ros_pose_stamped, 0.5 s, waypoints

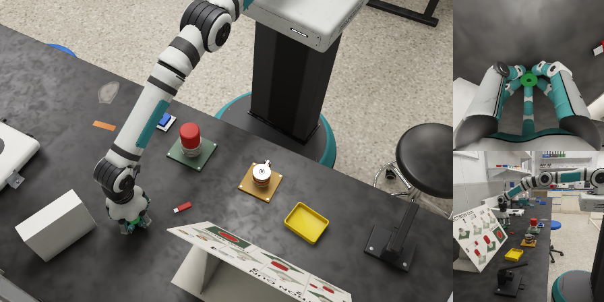R 786 18 17, 0 0 -100, 48 88 0, 29, tips 0 -22 147, 22 -7 147, 13 19 147, -13 18 147, -21 -7 147. Base. Camera 1033 536 1153, -43 -33 -84, -60 80 -1
pose: {position: {x: 0.7863, y: 0.0179, z: 0.0172}, orientation: {x: -0.246, y: -0.969, z: 0.001, w: 0.001}}
gripper: {position: 0.0291}
thumb: {thumb_x: 0.0000, thumb_y: -0.0223, thumb_z: 0.1473}
index: {index_x: 0.0221, index_y: -0.0072, index_z: 0.1469}
middle: {middle_x: 0.0135, middle_y: 0.0192, middle_z: 0.1470}
ring: {ring_x: -0.0131, ring_y: 0.0176, ring_z: 0.1474}
little: {little_x: -0.0207, little_y: -0.0067, little_z: 0.1469}
base: {forward: 0.0000, left: 0.0000, turn_left: 0.000}

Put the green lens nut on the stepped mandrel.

pose: {position: {x: 0.7861, y: 0.0173, z: 0.0169}, orientation: {x: -0.246, y: -0.969, z: 0.001, w: 0.001}}
gripper: {position: 0.0114}
thumb: {thumb_x: 0.0000, thumb_y: -0.0077, thumb_z: 0.1398}
index: {index_x: 0.0030, index_y: -0.0010, index_z: 0.1369}
middle: {middle_x: 0.0015, middle_y: 0.0027, middle_z: 0.1367}
ring: {ring_x: -0.0003, ring_y: 0.0009, ring_z: 0.1365}
little: {little_x: -0.0020, little_y: -0.0005, little_z: 0.1368}
base: {forward: 0.0000, left: 0.0001, turn_left: 0.000}
